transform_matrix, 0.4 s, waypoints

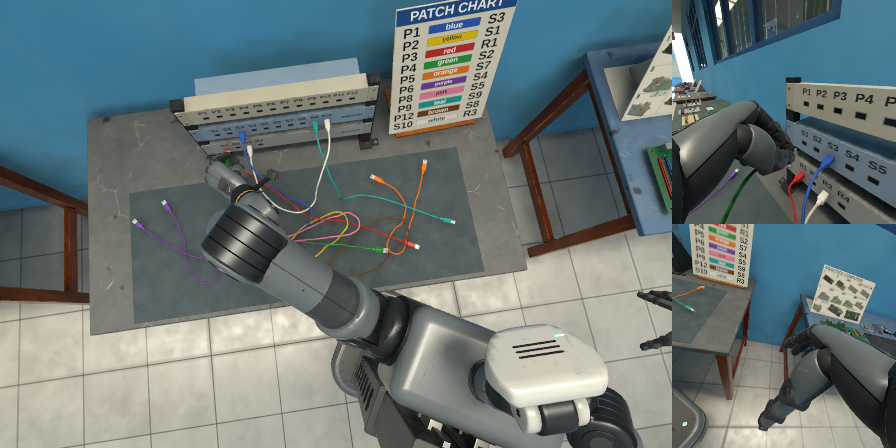R 311 -420 223, -7 29 -95, 98 18 -2, 96, tips 17 -13 122, 29 106 123, 6 107 125, -18 107 121. L 313 661 240, 62 35 -70, 12 -93 -35, 0, tips 17 -37 123, 24 -48 123, 6 -60 125, -14 -43 56. Base. Camera 62 264 1196, 20 8 -98, 37 -93 0
right matrix: -0.166 0.983 -0.073 0.311 0.939 0.180 0.294 -0.420 0.303 -0.019 -0.953 0.223; gripper: 0.096; thumb: 0.017 -0.013 0.122; index: 0.029 0.106 0.123; middle: 0.006 0.107 0.125; ring: -0.018 0.107 0.121
left matrix: 0.773 0.120 0.623 0.313 -0.136 -0.928 0.347 0.661 0.620 -0.353 -0.701 0.240; gripper: 0.000; thumb: 0.017 -0.037 0.123; index: 0.024 -0.048 0.123; middle: 0.006 -0.060 0.125; ring: -0.014 -0.043 0.056
base: 0.000 0.000 0.000

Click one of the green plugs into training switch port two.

right matrix: -0.166 0.983 -0.072 0.310 0.939 0.180 0.294 -0.419 0.302 -0.018 -0.953 0.224; index: 0.029 0.106 0.124
left matrix: 0.780 0.151 0.607 0.240 -0.105 -0.925 0.365 0.682 0.617 -0.348 -0.706 0.206; thumb: 0.018 -0.052 0.118; index: 0.024 -0.044 0.122; middle: 0.006 -0.051 0.121; ring: -0.013 -0.042 0.057
base: 0.000 0.000 -0.001
